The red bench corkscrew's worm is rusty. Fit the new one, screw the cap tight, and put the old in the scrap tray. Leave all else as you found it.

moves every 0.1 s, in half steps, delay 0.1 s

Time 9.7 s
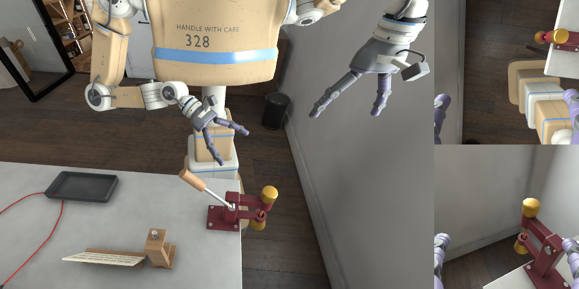C544 R515599355576543451446500416126t500426646i500574647e407590402 L574559344500600500400500490126t500572646i500428647e604484387

L477518492500516500500t500489500i500511500e478496490
L469528486500522500500t500492500i500511500e469496486
L462536482500528500500t500493500i500511500e464502479
L457542480498532499500i500511500e462510473
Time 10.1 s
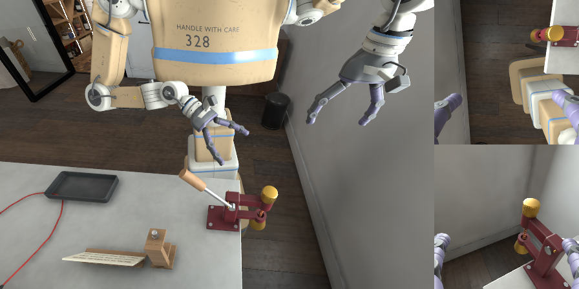C544 R515599355576543451446500416126t500426646i500574647e407590402 L568565341500600501400500505098t500559647i500444647e599483384

L455544479497534501500t500494500i500511500
L457546478499534502500t500494500i500511500
L456546477499534502500t500493500i500510500
L456544477498534499500t500492500i500504500
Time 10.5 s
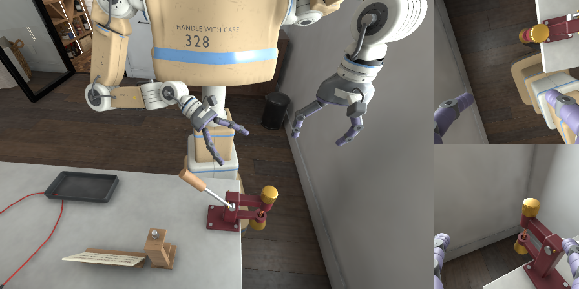C544 R515599355576543451446500416126t500426646i500574647e407590402 L559575336500600501404500528078t500551646i500457647e591488378

L457544480498534499500t500492500i500503500
L457546480499536502500t500492500
L456546477499534502500t500501500i500507499
L457544478498534499500t500490499i500524496
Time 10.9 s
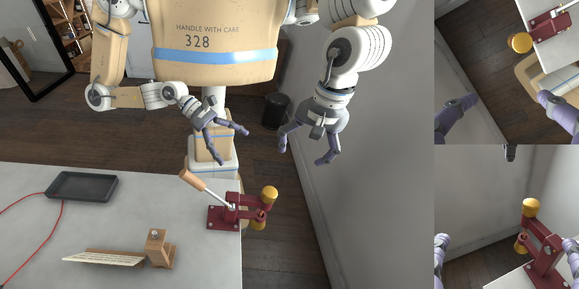C544 R515599355576543451446500416126t500426646i500574647e407590402 L550585331500600501414500551066t500543646i500460647e581494372

L457544478498534499500t500495499i500506499
L457544478497534501500t500498500i500494501
L460540481499530502500
L467534485499526502500
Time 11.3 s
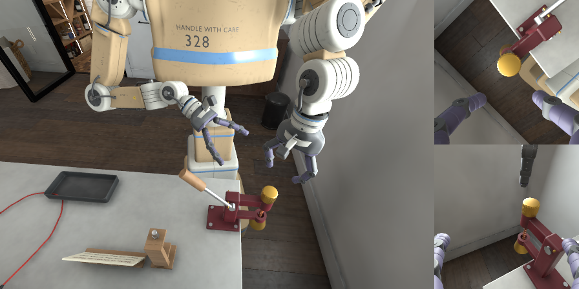C544 R515599355576543451446500416126t500426646i500574647e407590402 L542594326500600501428500570060t500540646i500463647e570501369

L478522490497518501500
L486514493497512501500
hold
L499500502500502500500
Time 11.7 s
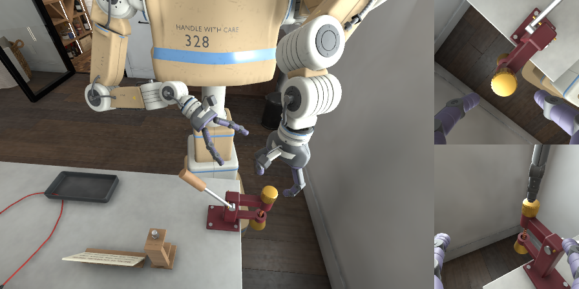C544 R515599355576543451446500416126t500426646i500574647e407590402 L538598324500600500435500576063t500541646i500461647e566504368

hold
hold
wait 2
L502496505
L504496506
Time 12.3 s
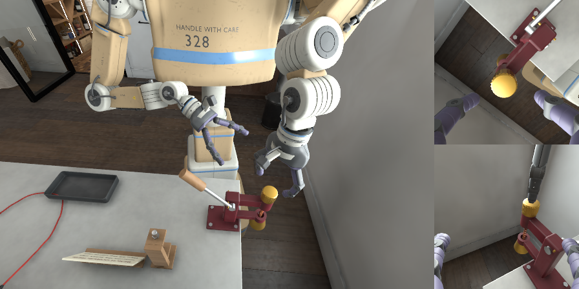C544 R515599355576543451446500416126t500426646i500574647e407590402 L538598324500600500436500577063t500541646i500461647e566504368

hold
L503496504
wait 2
Rt500510500i500490500 L501502503500502500500t500495500i500505500
Rt500512500i500488500 L501508503500504500500
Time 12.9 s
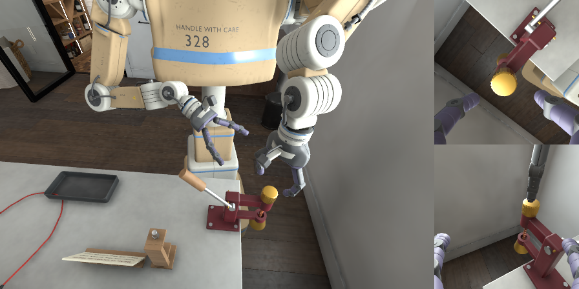C544 R515599355576543451446500416126t500426646i500573647e407590402 L538598324500600500436500577063t500541646i500461647e566504368

Rt500511500i500489500 L503518504500508500500t500495500i500505500
Rt500508499i500490499 L504526502500512500500t500495500i500505500
Rt500506500i500489500 L502536501500516500500t500495500i500505500
Rt500505500i500489500 L502542501498520499500t500494500i500506500
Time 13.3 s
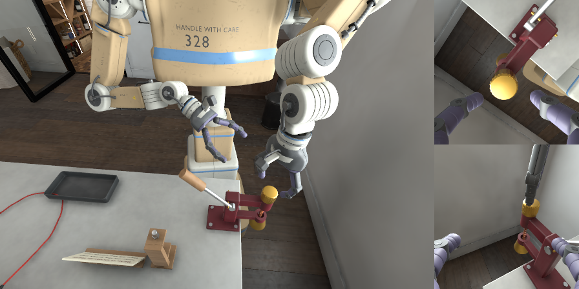C544 R515599355576543451446500416101t500441646i500558647e407590402 L539602324500600501441500581051t500534646i500467647e565507367

Rt500506500i500488500 L502540501497518501500t500494500i500506500
Rt500507500i500489500 L504532500499516502500t500494500i500506500
Rt500508500i500489500 L504520500500510500500t500494500i500506500
Rt500508500i500488500 L503514504500508500500t500494500i500506500
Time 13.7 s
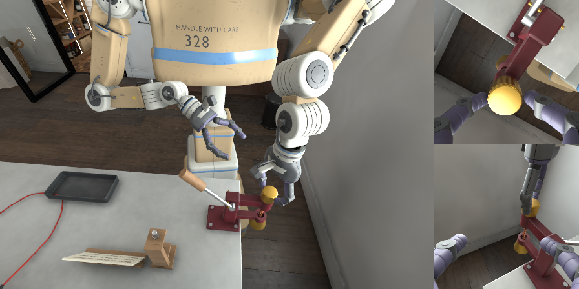C544 R515599355576543451446500416080t500448646i500544647e407590402 L539610323500600500451500587037t500527647i500473647e564512366

Rt500508500i500488500 Lt500498499i500502499
Rt500508500i500488500 L501500503500504500500t500487495i500520493
Rt500508500i500488500 L501500503500504500500t500475489i500537483
Rt500511500i500494500 L501500503500506500500t500466483i500547473
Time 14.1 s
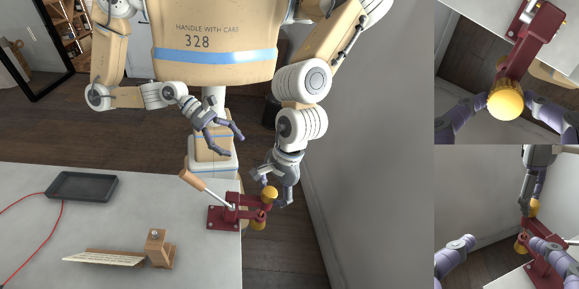C544 R515599355576543451446500416056t500458646i500531647e407590402 L539612323500600501454500589033t500525646i500475646e564512366

Rt500512500i500495500 Lt500468484
Rt500512500 L499498502498498499500i500545474
Rt500503499i500492498 L499496502498470499500
Rt500512496i500479493 L499496502500438500500
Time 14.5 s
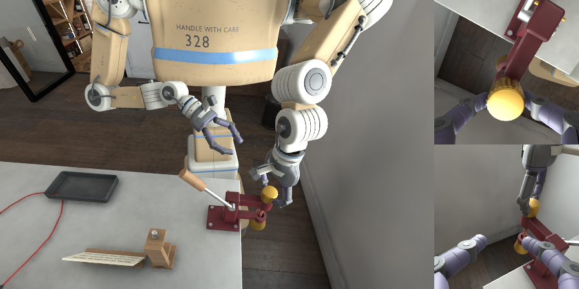C544 R515599355576543451446500416036t500472646i500525647e407590402 L539612323501600500454500589031t500523645i500476646e564513366

Rt500505499i500494498 L500496500499410502500
Rt500513497i500488496 L502496501499394502500
Rt500497502i500512504 L502496501500388500500
L502496501500386500500
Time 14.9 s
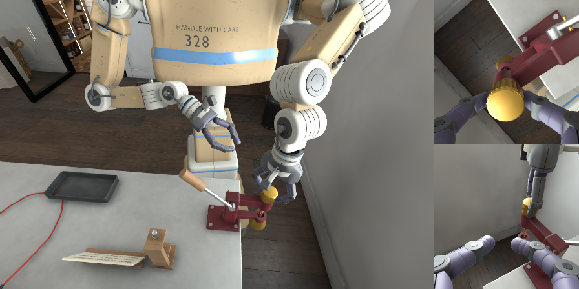C544 R515599355576543451446500416013t500482644i500511643e407590402 L539612323500600500411500545031t500524645i500476646e566516366

L503496499500384500500
L504494500500386500500
Ri500502500 L504494500498386499500
L506494501498384499500
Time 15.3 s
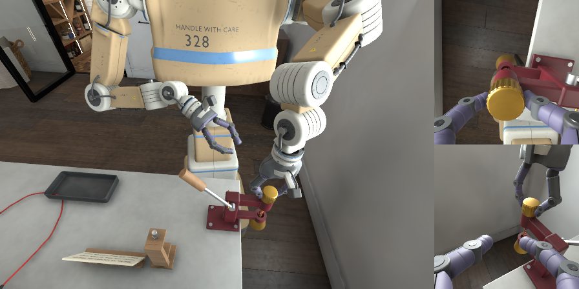C544 R515599355576543451446500416031t500476646i500523647e407590402 L538611323500600501405500468031t500524645i500476646e567521365

L506494501500386500500
L506494501500388500500e496506500
L507494503500386500500e500498500
L507494503498386499500e501496498
